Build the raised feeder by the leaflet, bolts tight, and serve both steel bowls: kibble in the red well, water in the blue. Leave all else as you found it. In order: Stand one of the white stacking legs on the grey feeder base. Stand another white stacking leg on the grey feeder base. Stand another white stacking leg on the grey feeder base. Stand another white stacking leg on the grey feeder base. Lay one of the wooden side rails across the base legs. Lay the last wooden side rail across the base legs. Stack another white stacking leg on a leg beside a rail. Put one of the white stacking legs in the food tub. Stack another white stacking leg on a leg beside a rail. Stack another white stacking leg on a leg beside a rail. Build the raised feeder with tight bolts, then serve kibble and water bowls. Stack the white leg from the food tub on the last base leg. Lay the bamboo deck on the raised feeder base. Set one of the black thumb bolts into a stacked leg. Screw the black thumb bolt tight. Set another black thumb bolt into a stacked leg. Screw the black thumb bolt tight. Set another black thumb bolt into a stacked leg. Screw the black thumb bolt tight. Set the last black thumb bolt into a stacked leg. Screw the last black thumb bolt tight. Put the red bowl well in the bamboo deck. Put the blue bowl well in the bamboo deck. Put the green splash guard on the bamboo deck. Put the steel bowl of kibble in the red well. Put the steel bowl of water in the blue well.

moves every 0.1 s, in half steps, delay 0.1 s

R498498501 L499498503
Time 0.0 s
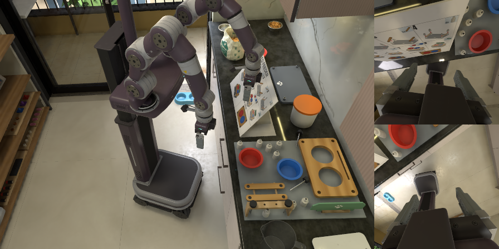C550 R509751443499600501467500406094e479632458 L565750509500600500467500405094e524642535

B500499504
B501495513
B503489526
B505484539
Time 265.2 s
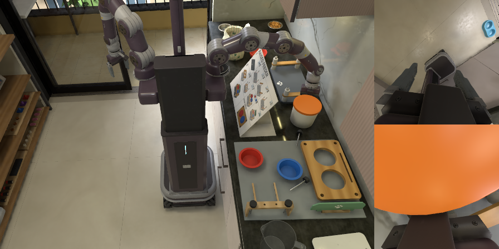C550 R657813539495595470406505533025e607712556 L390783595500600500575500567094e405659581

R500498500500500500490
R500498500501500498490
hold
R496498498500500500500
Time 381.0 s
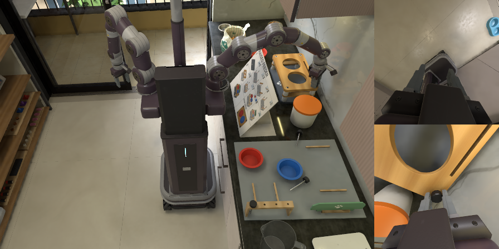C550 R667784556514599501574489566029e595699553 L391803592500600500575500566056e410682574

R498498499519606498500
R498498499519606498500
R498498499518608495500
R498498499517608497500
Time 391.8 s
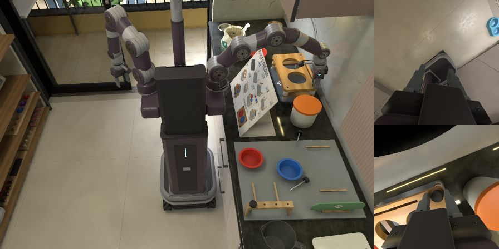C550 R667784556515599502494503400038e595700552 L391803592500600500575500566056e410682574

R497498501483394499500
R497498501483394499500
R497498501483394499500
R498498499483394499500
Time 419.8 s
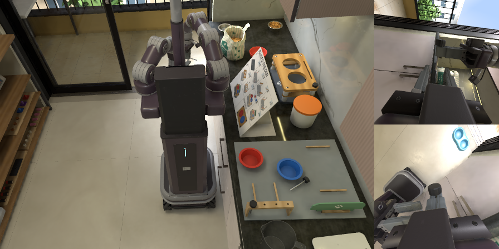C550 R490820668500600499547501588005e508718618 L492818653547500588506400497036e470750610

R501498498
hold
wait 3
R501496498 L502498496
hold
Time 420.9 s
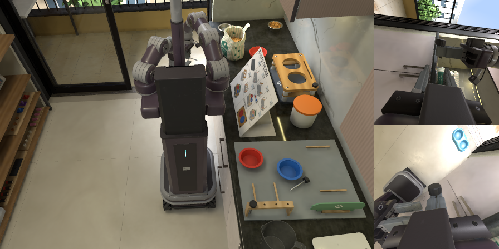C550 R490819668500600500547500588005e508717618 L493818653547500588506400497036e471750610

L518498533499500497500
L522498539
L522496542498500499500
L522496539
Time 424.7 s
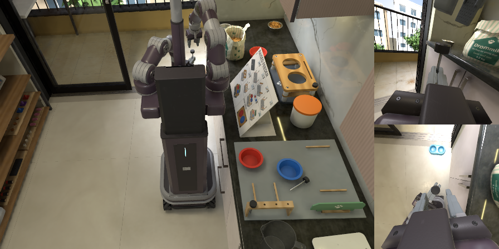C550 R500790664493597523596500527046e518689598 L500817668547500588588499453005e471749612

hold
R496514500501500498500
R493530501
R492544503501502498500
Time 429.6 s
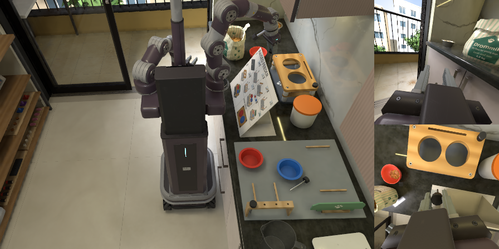C550 R608750585523597510534501406028e536668553 L501817668547499588588500453036e471749612

R512520413498542499500
R512520413498542499500
R512520413497542501500
R511520415497542501500
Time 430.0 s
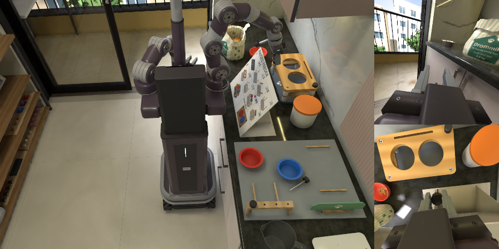C550 R612754568525597502505501400028e536668552 L501817668547499588588500453036e471749612

R509518420498540499500
R505514438498530499500
R502508459498520499500
R501504478
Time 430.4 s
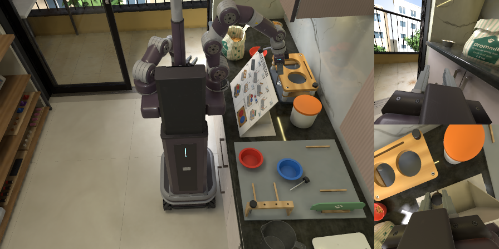C550 R614758554524597496481501402028e538669551 L501817668547499588588500453036e471749612

R500500491498504499500
hold
hold
hold
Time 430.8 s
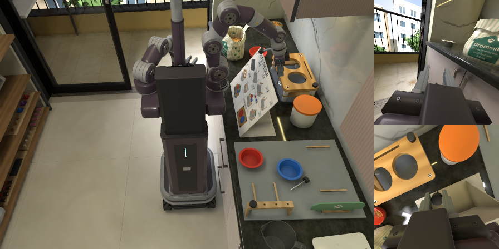C550 R614758552525597494477500403028e539669551 L501817668547499588588500453036e471749612

hold
B504500500
B516500500
B531500501
B545501501
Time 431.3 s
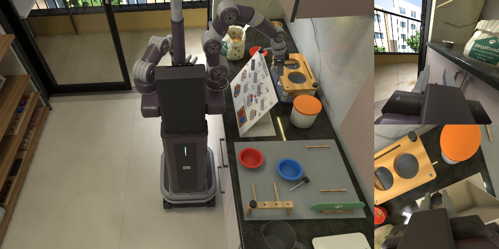C550 R614758554525597495478501403028e539669553 L501816671547499588588500453036e471749614

B553501501
B555501501
B550501501
L501496494500500500500 B540501501
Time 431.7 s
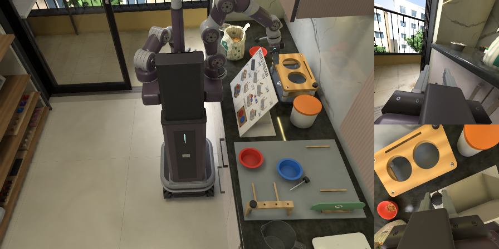C550 R613758579525597494478499402028e538669574 L499817695547499588588500453036e470749635

B525500501
hold
hold
hold
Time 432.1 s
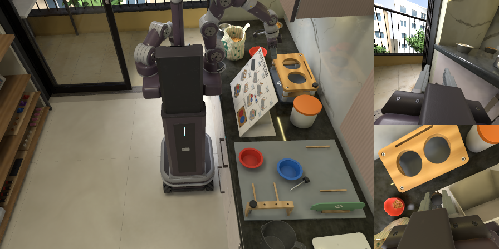C550 R613758588525597494478499402028e537669586 L499817703547500588588500453036e469749647

hold
hold
hold
hold
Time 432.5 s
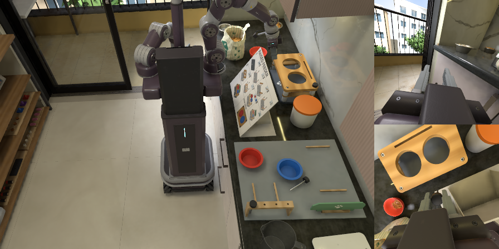C550 R613758588525597494478500402028e537669586 L499817703547499589589500453036e469749646

hold
hold
hold
R505498485500506500500
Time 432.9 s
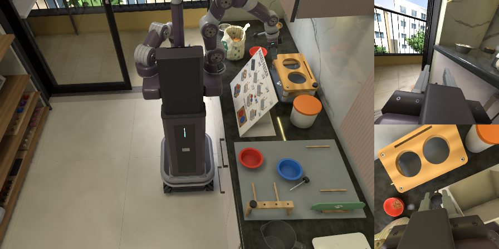C550 R613758587525597494478500402028e537669586 L499817703547499589589500453036e469749646

R514500467500512500500
R528502442500520500500
R537502422498526499500
R542502412498530499500
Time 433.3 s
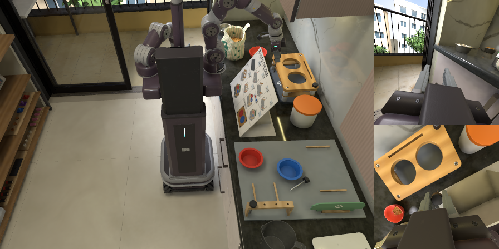C550 R617759579523597492468500405028e541669585 L499817703547499588588500453036e469749646

R543502410499530497500
R541500413499526497500
R537500418498524499500
R527500438496518498500
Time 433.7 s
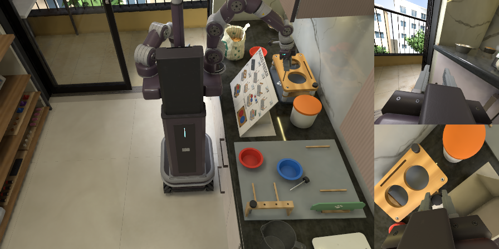C550 R627760561522597488450501414028e552672581 L499817703547499588588500453036e469749646

R517500459496512498500
R507498481
hold
hold
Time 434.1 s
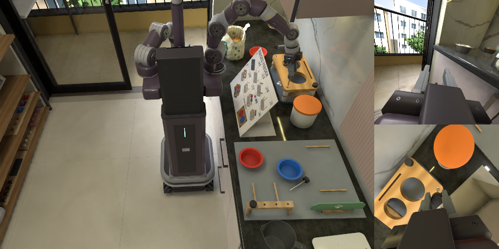C550 R630760554521597485443500418028e557674578 L499817703547499588588500453036e469749646

hold
hold
R499508497502500501500
R498518495504500502500
R498524495
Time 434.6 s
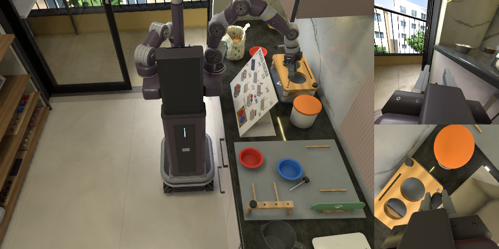C550 R630761554521597485443500418028e558674578 L499817703547499589589500453036e469749646

R498526499
R497532501
R497536501
R498538499
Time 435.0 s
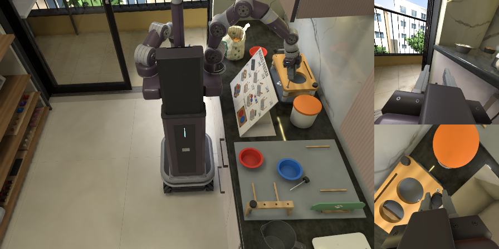C550 R630767554520597486443500418028e561676577 L499817703547499589589500453036e469749646

R496540498
R496538498
R498538499
R497534501
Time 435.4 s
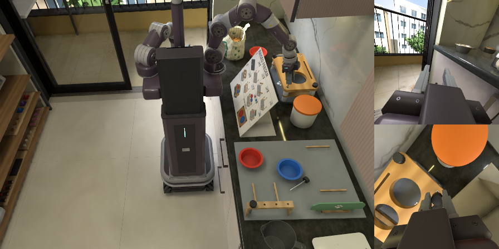C550 R630776553520597486443500418028e564678576 L499817703547499588589500453036e469749646

R498528499
R498522499
R498516499
R498508499
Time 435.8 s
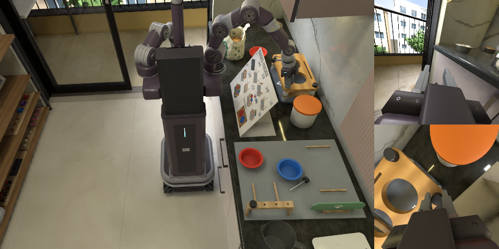C550 R630783553520597486443500418028e567681575 L499817703547499589589500453036e469749646

hold
hold
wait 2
R498498499500500500518
hold
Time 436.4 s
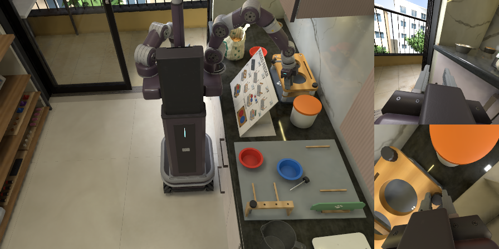C550 R631784553520597486443500418028e568682575 L499817703547499589589500453036e469749646

hold
hold
R497498501500482504500
R496500500498448514500
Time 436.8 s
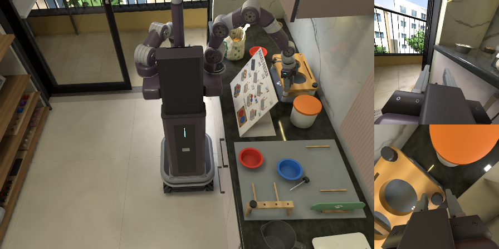C550 R631784553520597486443500418046e568682575 L499817703547499589589500453036e469749646

R496500500497424521500
R496502500498416523500
R497500501500414522500
R495500502503412521500
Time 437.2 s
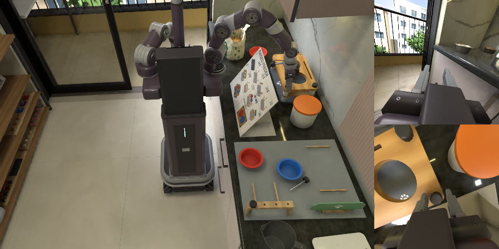C550 R630784554512599492488494401046e571683573 L499817703547499588588500453036e469749646

R496500500503412517500
R496500500505414513500
R496500500503414508500
R497500501501414503500
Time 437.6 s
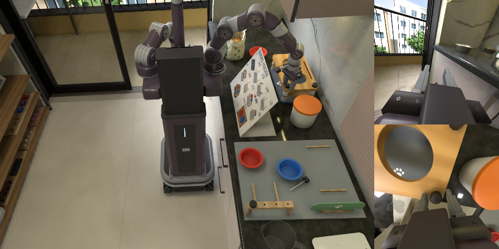C550 R630785554502600500550499414046e575685571 L499817703547499588588500453036e469749646

R498498499500414500500
R498498499500414500500
R498498499498412499500
R498498499498412499500
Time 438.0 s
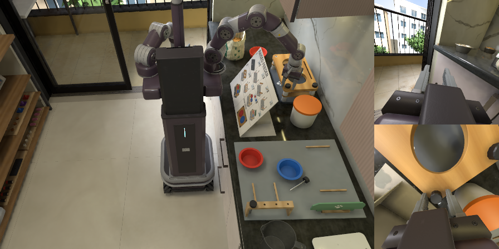C550 R629785554500600501592500460046e576686570 L499817703547499589589500453036e469749646

R498498499500414500500
R498498499500414500500
R498498499498432499500
R498498499498466499500
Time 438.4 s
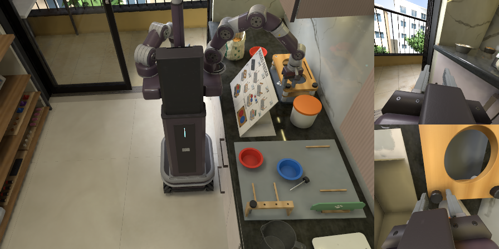C550 R630785554500600501597500523046e576686570 L499817703547499589589500453036e469749646

hold
hold
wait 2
R496498500
hold
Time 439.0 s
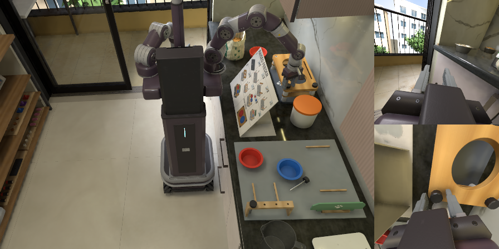C550 R630785554500600500593500537046e576686570 L499817703547499589589500453036e469749646

hold
hold
R496498503502500501488
R497498505503500499460
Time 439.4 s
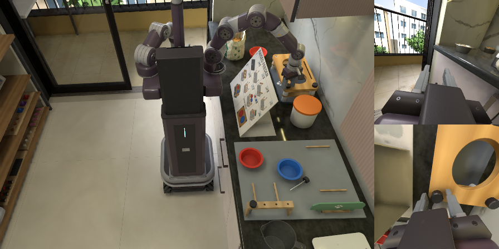C550 R629785554500600500593500537046e575686570 L499817703547499589589500453036e469749646

R498498504501500498466
hold
hold
R497498501500546500500
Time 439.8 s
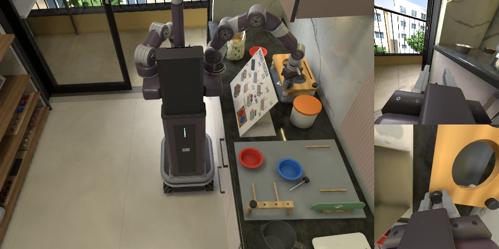C550 R629785554500600501593500537029e575686571 L499817703547499588588500453036e469749646

R497498501502592501500
R497498501503610499500
R497498501502612501500
R497498501502612501500
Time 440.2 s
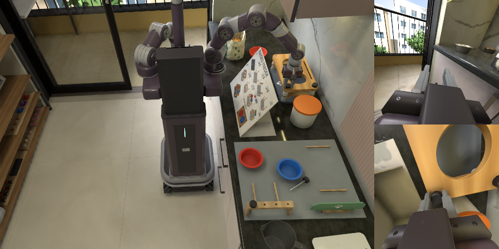C550 R629785554500600501599500486029e575686570 L499817703547499589589500453036e469749646

R496498503503612499500
R496498503503612499500
R496498503503612499500
R496498503503612499500
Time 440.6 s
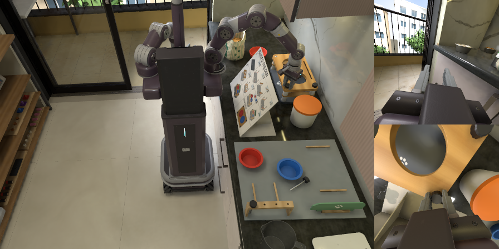C550 R629785554500600500557500418029e575685571 L499817703547499589589500453036e469749646

R496498503503612499500
R496498503503612499500
R496498503503612499500
R496498503503612499500
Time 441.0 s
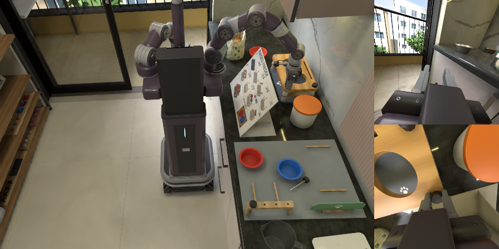C550 R629785554500600500478500402029e575685571 L499817703547499589589500453036e469749646

R496498503503614499500
R496498503503612499500
R496498503504612497500
R496498503504612497500
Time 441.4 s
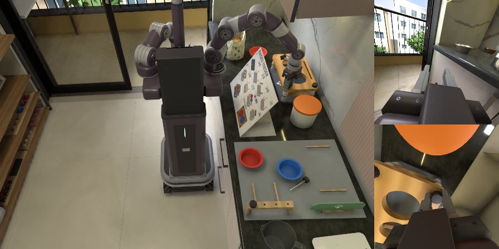C550 R629785554499600500414499450029e576686571 L499817703547499589589500453036e469749646

R496498503504614497500
R496498503504614497500
R496498503503612499500
R496498503501612498500
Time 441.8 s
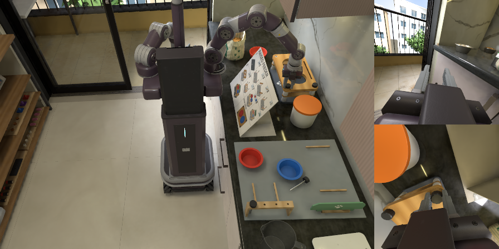C550 R629785554499600501405499530029e576686571 L499817703547499589589500453036e469749646

R496498503501604498500
R496498503501566498500
R496498503501526498500
hold
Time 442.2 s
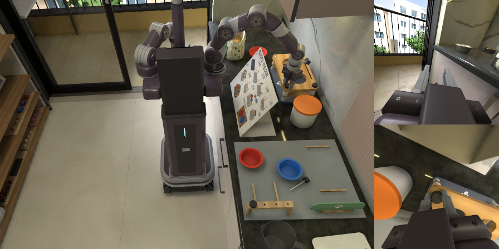C550 R629785554500600501445499584029e576686571 L499817703547499589589500453036e469749646

hold
R497498501500500500500
hold
hold
hold
R498498499500500500500
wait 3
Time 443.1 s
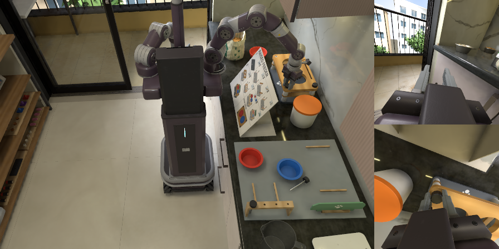C550 R629785554499600501448499585029e576686570 L499817703547499589589500453036e469749646

R497498501500500500510
hold
hold
R498498499501468498500
